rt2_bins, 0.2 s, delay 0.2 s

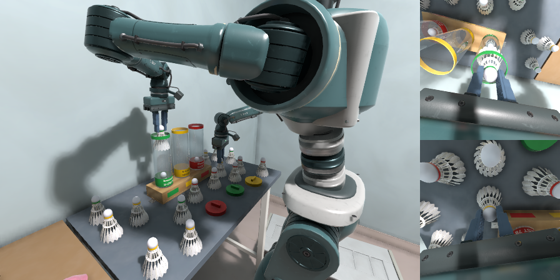R 437 -180 84, 1 2 -100, -24 97 2, 24. L 516 115 293, 7 1 -100, -1 100 1, 24. Base. Camera -77 565 461, 59 -76 -29, -79 -61 0

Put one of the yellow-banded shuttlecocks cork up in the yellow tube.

0 124 129 150 128 128 128 206 129 128 100 128 129 128 208 128 128 128
